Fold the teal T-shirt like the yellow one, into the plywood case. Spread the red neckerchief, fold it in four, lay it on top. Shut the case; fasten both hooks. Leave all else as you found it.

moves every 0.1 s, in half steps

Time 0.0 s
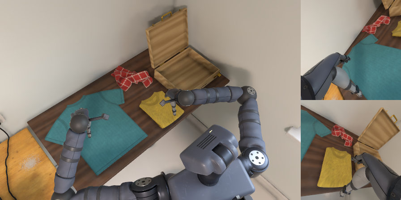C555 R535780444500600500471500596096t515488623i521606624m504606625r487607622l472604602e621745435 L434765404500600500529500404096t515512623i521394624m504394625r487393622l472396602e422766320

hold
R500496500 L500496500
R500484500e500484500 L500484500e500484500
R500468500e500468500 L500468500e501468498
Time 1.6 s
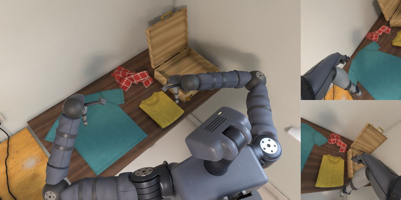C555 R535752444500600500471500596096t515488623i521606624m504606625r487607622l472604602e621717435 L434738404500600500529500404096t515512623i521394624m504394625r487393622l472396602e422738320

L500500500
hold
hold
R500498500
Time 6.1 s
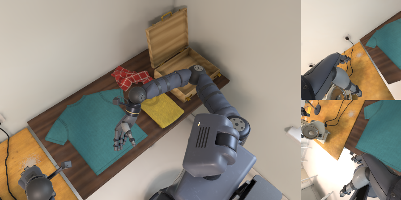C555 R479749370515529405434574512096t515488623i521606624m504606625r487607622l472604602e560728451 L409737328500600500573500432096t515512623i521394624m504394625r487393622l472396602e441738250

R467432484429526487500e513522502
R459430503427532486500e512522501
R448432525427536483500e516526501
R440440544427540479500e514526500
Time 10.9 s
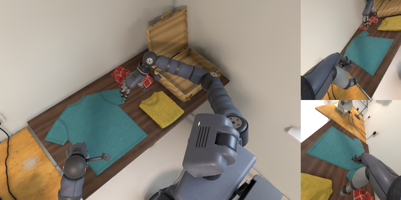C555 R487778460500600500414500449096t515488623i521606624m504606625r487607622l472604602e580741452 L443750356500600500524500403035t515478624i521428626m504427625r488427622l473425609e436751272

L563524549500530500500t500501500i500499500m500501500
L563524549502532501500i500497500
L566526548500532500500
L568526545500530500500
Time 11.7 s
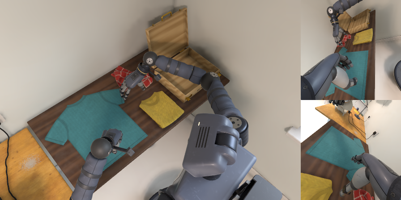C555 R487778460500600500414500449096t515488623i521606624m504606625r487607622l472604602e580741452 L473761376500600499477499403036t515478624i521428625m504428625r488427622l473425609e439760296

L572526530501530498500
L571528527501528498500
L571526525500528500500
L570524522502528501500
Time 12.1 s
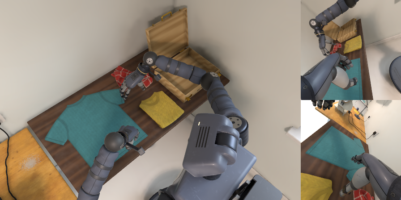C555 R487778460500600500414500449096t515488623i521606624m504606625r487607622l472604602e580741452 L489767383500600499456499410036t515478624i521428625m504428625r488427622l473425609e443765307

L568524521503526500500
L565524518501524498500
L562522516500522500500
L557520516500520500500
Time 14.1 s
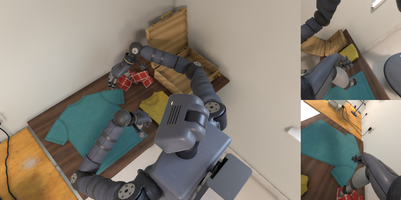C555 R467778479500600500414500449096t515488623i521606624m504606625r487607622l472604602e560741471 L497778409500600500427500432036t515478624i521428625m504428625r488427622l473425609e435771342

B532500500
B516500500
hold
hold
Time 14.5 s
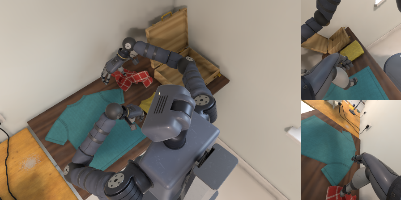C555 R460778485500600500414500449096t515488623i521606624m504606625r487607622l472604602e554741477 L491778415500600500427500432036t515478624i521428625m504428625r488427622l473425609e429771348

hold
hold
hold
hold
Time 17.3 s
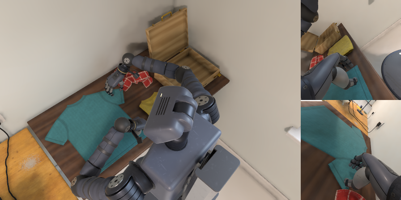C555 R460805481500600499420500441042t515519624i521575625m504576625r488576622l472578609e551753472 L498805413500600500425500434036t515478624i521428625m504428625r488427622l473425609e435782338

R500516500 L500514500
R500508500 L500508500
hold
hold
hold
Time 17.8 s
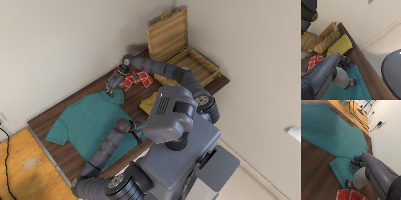C555 R460807481500600500420500441042t515519624i521575625m504576625r488576622l472578609e551754471 L498807413500600500425500434036t515478624i521428625m504428625r488427622l473425609e435782337

R500502500 L500502500
R500504500 L500504500
L498504499
R500502500 L498504499
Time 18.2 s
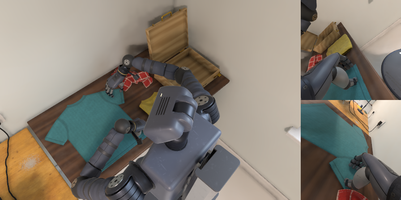C555 R460808482500600500420500441042t515519624i521575625m504576625r488576622l472578609e550754471 L497808413500600500425500434036t515478624i521428625m504428625r488427622l473425609e435782337

R500502500
R501502498 L501502498
R500502500 L503504500
R500504500 L502506501
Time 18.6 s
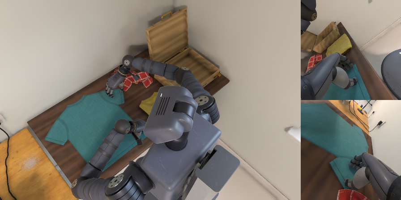C555 R460808482500600500419500441042t515519624i521575625m504576625r488576622l472578609e550755471 L498809413500600500425500434036t515478624i521428625m504428625r488427622l473425609e435783336

L500506500
hold
R500500500
L500500500
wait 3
R500502500 L498502499
R500504500
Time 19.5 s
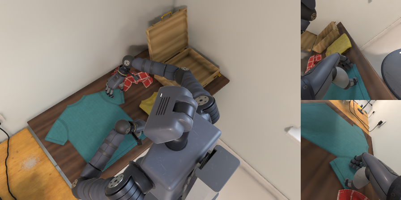C555 R460809481500600500420500441042t515519624i521575625m504576625r488576622l472578609e550755471 L498810413500600500425500434036t515478624i521428625m504428625r488427622l473425609e436783336

L498504499
R500502500
R500504500
hold
L498504499
R500504500 Lt499501501
Li500501501
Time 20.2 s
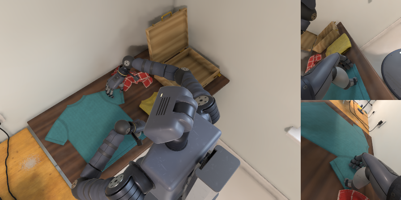C555 R460810481500600500419500441042t515518624i521575625m504575625r488576622l472578609e550755471 L498810413500600500425500434035t515478624i521427625m504428625r488427622l473425609e436783336

Rt500499501i500500501
R500506500
Lt500502500
hold
R502506501 Lt500503500
Ri500501500 Li500500499
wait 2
Rt500499500
R500506500t500506499i500494499m500495500r500495500l500496500 L498504499t500496500i500504500m500505500r500505500l500505500
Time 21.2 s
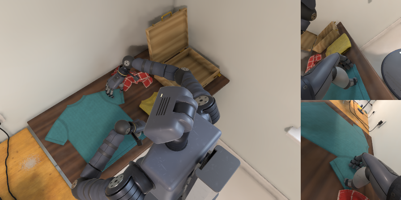C555 R460809481500600500419500441042t515519625i521575626m504575625r488576622l472578609e550755471 L497810413500600500425500434036t515479624i521428625m504428625r488427622l473425609e435783336

R497506498t500506500i500494500 L497504498t500495500
R495506497i500494500m500495500r500495500l500496500 L495504497m500505500r500505500l500505500
R495504497t500504500i500495500m500495500r500495500l500496500 L495504497t500495500i500504500m500505500r500505500l500505500
R497506498t500505500i500494500m500495500r500495500l500495500 L495504497t500495500i500504500m500505500r500505500l500505500
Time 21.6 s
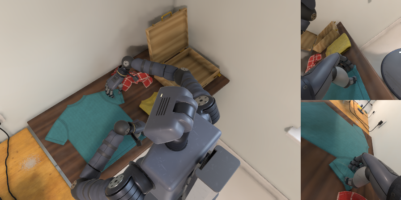C555 R459809481500600500420500441030t515523625i521568626m504569625r488569622l472573609e549755471 L497810412500600500425500434025t515474624i521433625m504434625r488434622l472432609e435783335

R495506497t500506500i500494500m500495500r500495500l500495500 L495504497t500495500i500504500m500505500r500505500l500505500
R495506497i500494500m500495500r500495500l500495500 L495504497t500495500i500504500m500505500r500505500l500505500
R495506497t500506500i500494500m500495500r500495500l500495500 L495504497t500495500i500504500m500505500r500505500l500505500
R495506497t500506499i500493499m500495500r500495500l500494500 L495504497t500495500i500504500m500505500r500505500l500505500
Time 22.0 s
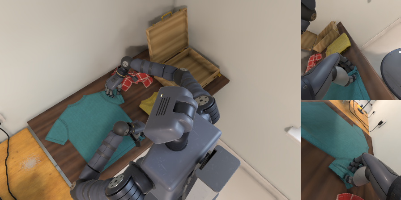C555 R458809480500600500420500441018t515529625i521561626m504562625r488563622l472566609e549755471 L496810411500600500425500434014t515469625i521438625m504440625r488441622l472438609e434783334

R495508497t500506499i500493499m500495500r500495500l500494500 L495506497t500495500i500504500m500505500r500505500l500505500
R495506497t500506500i500494500m500495500r500495500l500494500 L495506497t500495500i500504500m500505500r500505500l500505500
R495506497i500495500m500495500r500495500l501494500 L493506495t500494500i500504500m500505500r500505500l500505500
R495506497t500504500i500495500m500495500r500494500l501494500 L493504495t500494500i500504500m500505500r500506500l500506500
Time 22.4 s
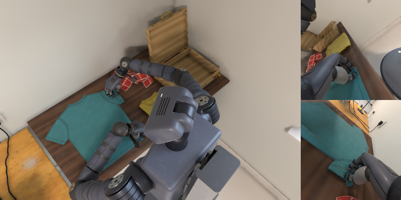C555 R457809479500600500419500441007t515534625i521555626m504556625r488557622l472559610e548755470 L495809411500600500425500434005t515464625i521442625m504445626r487447622l472444609e434782333

R495508497t500506500i500494500m500495500r500494500l500494500 L495506497t500494500i500505500m500506500r500506500l500506500
Rt500507499i500494499m500495500r500494500l500494500 L497506498t501493499i500505500m500506499r500506500l501506500
R498508499i500494499m500495500r500494500l500494500 L497504498t501493499i500506500m500506499
Rt501502499m500495500r500495500l500495500 Lt501497499i500507499m500502499
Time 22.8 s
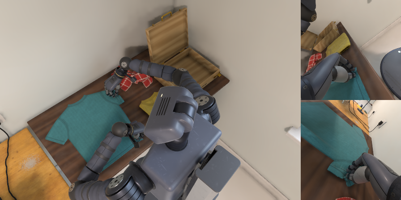C555 R456809479500600500419500441000t514536625i521551626m504551626r487549622l472551610e547755470 L495809410500600500425500434000t514462626i521446627m504448627r487453622l473451610e433782332

Rt501505499i500498499m500499499 Li500508498
Rt502520493i499491496m500496497 Lt502487496m501505498
Rt504534485i498485493m501493495 Lt503472489i498513494m501509496
Rt506544477i497479489m501490494 Lt506459479i497520490m501513493
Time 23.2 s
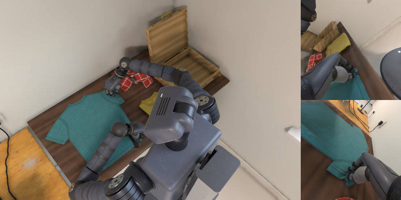C555 R456809479500600500419500441000t514536625i521549625m505549624r488547622l472549610e547755470 L494809410500600500425500434000t514462625i520448626m504448626r487453622l473451609e433782332

R500506500 Lt506456476i498522488m501514492
hold
Rt506541478 Li497523489
Rm500490495 Lt506459477m502513493
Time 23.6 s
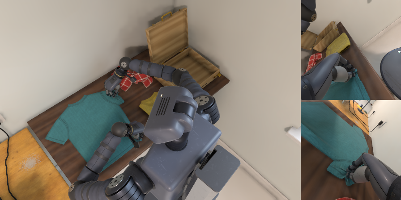C555 R456809479500600500419500441000t515538625i522551626m505550624r488547622l472549610e547755470 L494809410500600500425500434000t515460625i522447626m503449626r487453622l473451609e433782332

hold
hold
hold
hold
R500500497503500500500 L498502499501500498500
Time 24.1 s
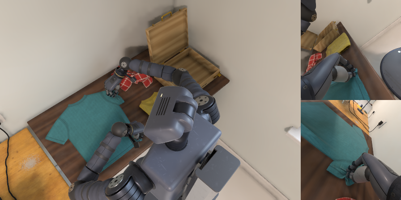C555 R456809479500600500419500441000t515538625i522551626m506550625r488547622l472549610e547756470 L494809410500600500425500434000t516460625i522447626m506448627r487453622l473451609e433782332

R498492496 L497498498
R496484495503500500500 L497496498502500497500
R495478494503498500500 L497492498503500495500
R493476493504498498500 L498490496503500495500
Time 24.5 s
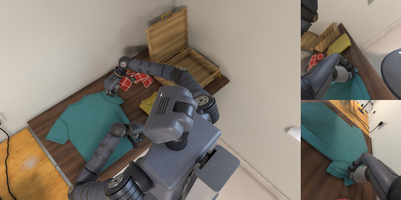C555 R455806478500600502420502440000t515539625i522551626m506550625r488547622l472549610e547754471 L494808410502600502425503434000t516460625i522447626m507448627r487453622l473451609e432782330

R490476490505500496500 L498490496503500495500
R488476489507498497500 L495492497503500495500
R488478489506498499500 L495492497505500496500
R488480489506500499500 L496492495505500496500
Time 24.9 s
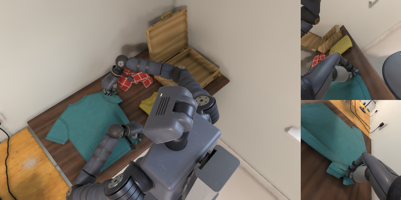C555 R453801476502600506420506440000t515539625i522551626m506550625r488547622l472549610e545752471 L493806409506600505425508434000t516460625i522447626m507448627r487453622l473451609e432782327

R488480486507498497500 L495492494503500495500
R484480484508498496500 L495494494505500493500
R483480483506498495500 L493494495505500493500
R481482482505498496500 L492494494503500495500
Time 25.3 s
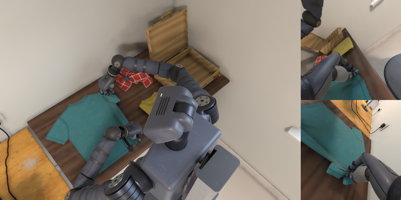C555 R450797473505599511421511439000t515539625i522551626m506550625r488547622l472549610e542749472 L492805408510599508426513434000t516460625i522447626m507448627r487453622l473451609e431782324

R481484482507498497500 L495494494505500496500
R481486482508498496500 L495494494506500495500
R481488482508500496500 L493496493505500493500
R478488482508500496500 L492498494503500495500
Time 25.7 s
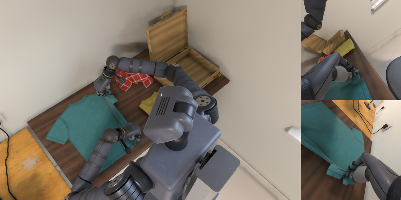C555 R446794469508598517422517439000t515539625i522551626m506550625r488547622l472549610e537747471 L490803407514598512426519435000t516460625i522447626m507448627r487453622l473451609e430781319

R479488481507498497500 L493498495503500495500
R483492483507498497500 L495498494503500495500
R484494484507498497500 L495498494504500498500
R483494486505500496500 L496498495504500498500
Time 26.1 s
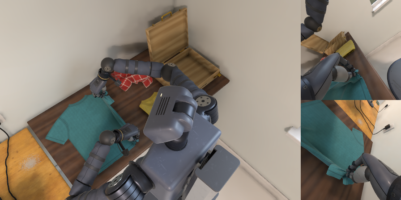C555 R441792466510597522423522439000t515539625i522551626m506550625r488547622l472549610e532746470 L489803406517597515427522436000t516460625i522447626m507448627r487453622l473451609e429781316

R485496487505500496500 L496500495502500497500
hold
L498500499
hold
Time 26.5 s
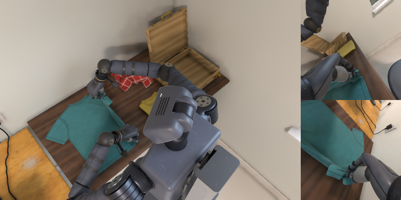C555 R439791464512596524424524440000t515539625i522551626m506550625r488547622l472549610e529745469 L489803405518597516427524436000t516460625i522447626m507448627r487453622l473451609e429781314

R500500500
hold
hold
hold
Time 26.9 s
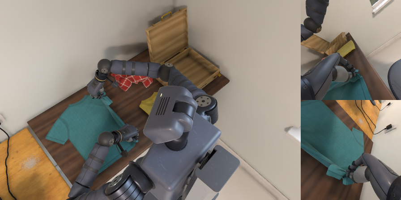C555 R439791464511596524424524440000t515539625i522551626m506550625r488547622l472549610e529745469 L489803405518597516427524436000t516460625i522447626m507448627r487453622l473451609e429781314

R493500493501498498500 L498500499501500498500
R486500485505498496500 L495500497503500495500
R481500482507498493500e470484491 L491500492506500495500
R478502480508498491500 L490500490507500493500
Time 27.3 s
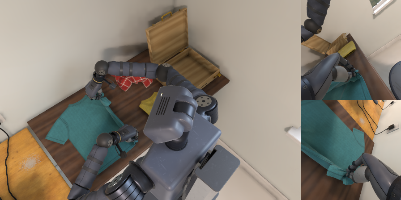C555 R437791461514595527425528440000t515539625i522551626m506550625r488547622l472549610e525743467 L488803404521596518428528436000t516460625i522447626m507448627r487453622l473451609e429781311

R476504478510498492500 L491500492508500491500
R474506477510498492500 L491500492508500491500
R473506476511498491500 L491502489507500490500
R473506476514498490500 L488502489507500490500
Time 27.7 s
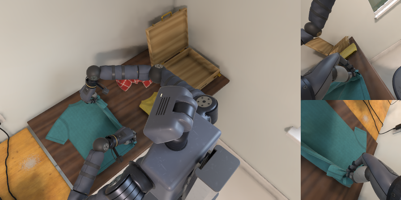C555 R432792457520592535428538441000t515539625i522551626m506550625r488547622l472549610e516741462 L486803403527593524430536438000t516460625i522447626m507448627r487453622l473451609e428780305

R474508475514498490500 L488500489508500491500
R474510475512498489500 L488500489508500491500
R474512477512498489500 L490502490508500491500
R476516478514498490500 L490504490510500490500
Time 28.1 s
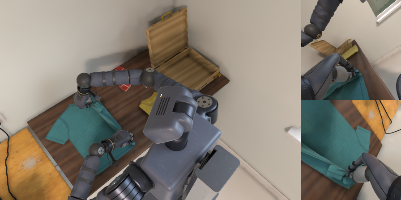C555 R426795452527586544433549445000t515539625i522551626m506550625r488547622l472549610e505739455 L483803401533589530433545441000t516460625i522447626m507448627r487453622l473451609e429779298

R479520478513498492500 L490504490508500489500
R481522482511498491500 L490506490507500490500
R481522485511498491500 L492504494507500493500
R483522486510500492500 L492504494506500495500
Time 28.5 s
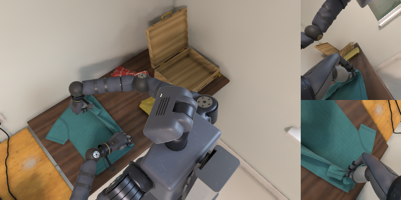C555 R422799448532579552438559449000t515539625i522551626m506550625r488547622l472549610e497739445 L481804399540585535436553444000t516460625i522447626m507448627r487453622l473451609e431779293

R488520486507500493500 L493504493505500493500
R491516489506498495500 L495504494505500493500
R495510494
hold
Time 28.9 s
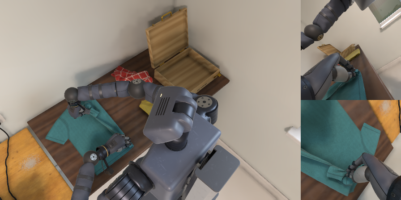C555 R420802446535575556440564451000t515539625i522551626m506550625r488547622l472549610e493740438 L480804398543582538439557446000t516460625i522447626m507448627r487453622l473451609e432779291

hold
hold
hold
hold
hold
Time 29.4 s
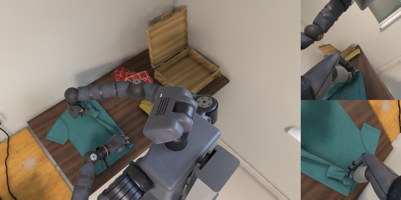C555 R420802446535575556440564451000t515539625i522551626m506550625r488547622l472549610e493740438 L480804398543582538439557446000t516460625i522447626m507448627r487453622l473451609e432779291

R498498499t505535481i497480490m498491495r500502500l500502500 L498498499t504463480i497520490m498512493r500498500l499498500
R497496498t502515493i499495497m498502499r500508500l499509501 Lt501483491i498504497m498501496r499489501l498490501
R497496498t500491499i499513500m499512500r499517500l499520501 L498498496499500502500t500507498i499490499m498485500r499481500l498483501
R497496498t500481500i499518500m500518501r500519500l500522500 L498496496t500517500i499484500m501486500r499478501l500482500
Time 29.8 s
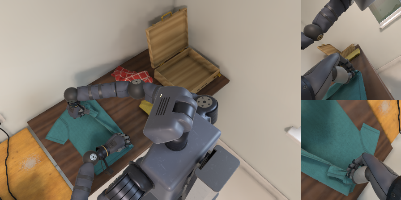C555 R419802446535575556440564451003t515539623i521557626m504557625r487558622l471562611e492739438 L480804397542582537438557445003t515460623i521442625m504441625r487440622l471439610e432779291

R498496496t501478501i499519500m500516500r500513500l501512499 L500496497499500502500t500521501i500484499m501484500r501487499
R498496496499500502500t500486501i500511499m500512500r501510500l502506499 L498496499t500514501i500491500r501494499l501493499
R497496498t500496500m500505500r500506500l501503499 L497498498t500504500i500498500m500496500l501496499
R497496498i500500499 L498498496i500501500
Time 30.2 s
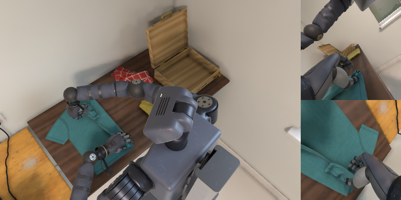C555 R418801445534576555440563451036t515521624i521572625m504571625r488571622l473572609e492739437 L479803397542583537438556445032t515477624i521430626m504430625r487430621l472429609e431778290

Ri500499500 L498498496499500502500
R498496496t500501500l500501500 L497496498
R497496498499500502500 L498496499
R497496498 L500496497499500502500
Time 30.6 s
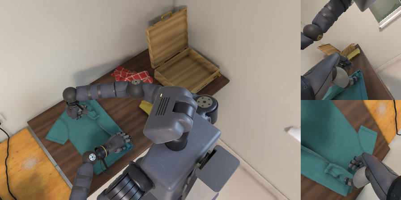C555 R418800444534576555439562451034t515522624i521571625m504571625r487572622l472574609e492739437 L479803396541583537437555445030t515476624i521431625m504431625r487430621l472428609e431778290

R498498499 L498496496
R498498499 L497498498
R498498499
hold
